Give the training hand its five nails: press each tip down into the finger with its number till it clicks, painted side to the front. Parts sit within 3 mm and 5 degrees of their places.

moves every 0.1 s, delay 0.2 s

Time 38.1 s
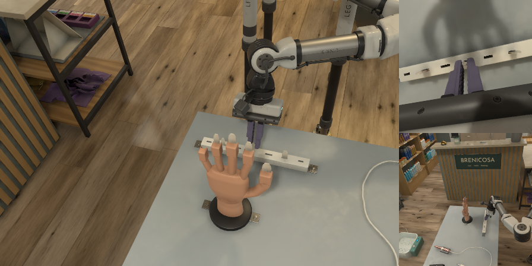C549 R516687398489594468406500534008e612628428

R489453491
R486451488499500501500e485479488
R482452484499500501500
R480455481
R479457478499500500500
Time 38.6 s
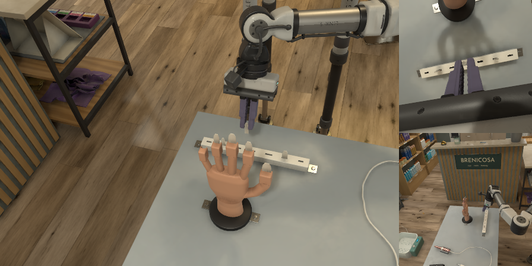C549 R510662393488593466406500534008e606615423

R477460475498500500500
R476463471
R475468467499500501500
R477475464499500501500
R480484463e472495487
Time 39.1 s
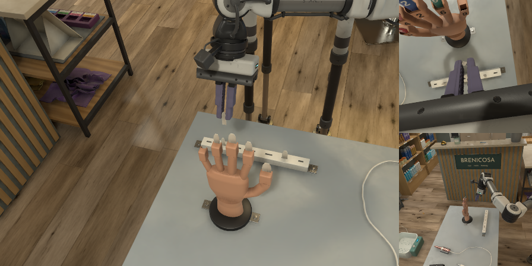C549 R497641379488593465406500534008e591604416

R486493468498500500500e479500490
R491499477
R496501488
hold
hold
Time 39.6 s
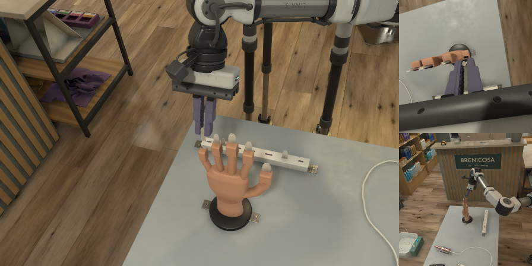C549 R490636365487592464406501534008e582602412

hold
R500502500
R500504499
R500505499
R500505499
R500505500
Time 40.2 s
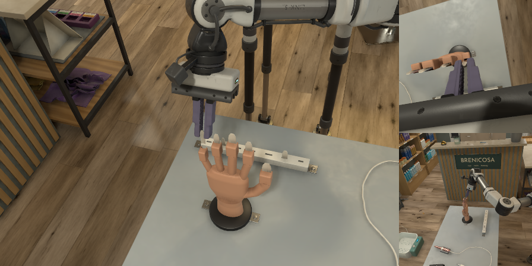C549 R490638365487592463406501534008e581603411

R500505500
R499505499
R499505497
R499505497
R500505498
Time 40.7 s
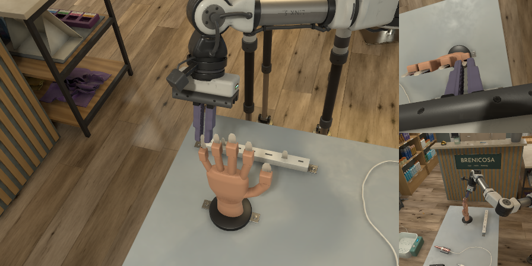C549 R489640364487592463406501534008e581604411

R500507498
R500508499
R500508499
R500509499501500500500
R500509499
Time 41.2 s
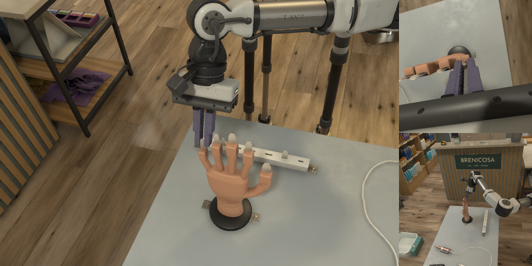C549 R489643364487592463406501534008e581605411

R500510499
hold
hold
R500505500500500500500
R501502501499500500510
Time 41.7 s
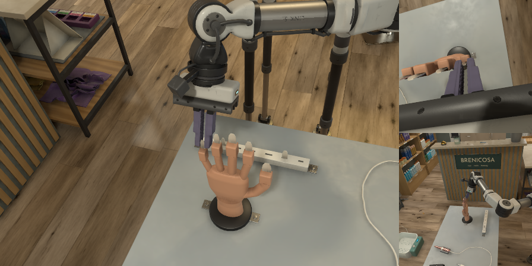C549 R489643364487592463406500534008e582606411

R501501501499500500505
hold
hold
R500499502
R503497510501500500500
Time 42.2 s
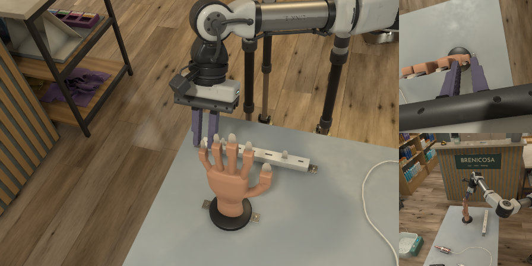C549 R490643364486591461406500534013e583605411

R508493520501500500540
R514485526501500500540
R519476528501500500540
R524468525501500500540e520488514
R526464520501500499540e519489514
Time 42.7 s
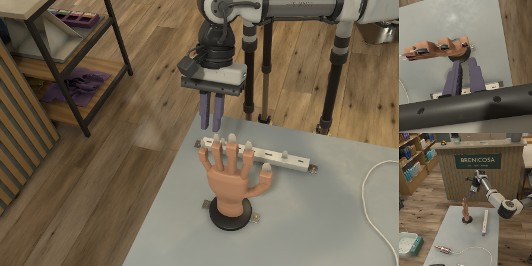C549 R494638373486592462406500534018e587603414

R526463515502500499540e518486515
R524465512502500500540e515486514
R519471509501500500535
R513480506
R507490503
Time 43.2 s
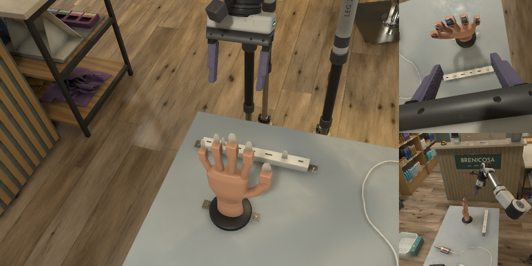C549 R508618382487592464406499534094e598596422

hold
hold
hold
hold
hold
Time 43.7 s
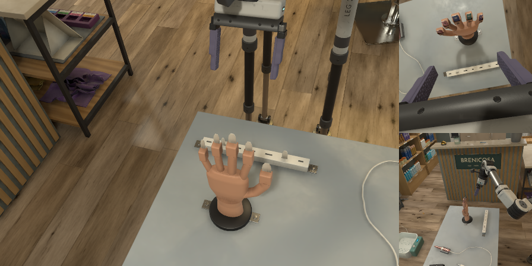C549 R510616383487592464406500534100e599594423

hold
hold
hold
hold
hold
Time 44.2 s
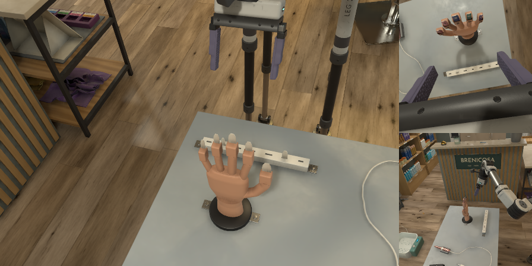C549 R510616383487592464406500534100e599594423

done
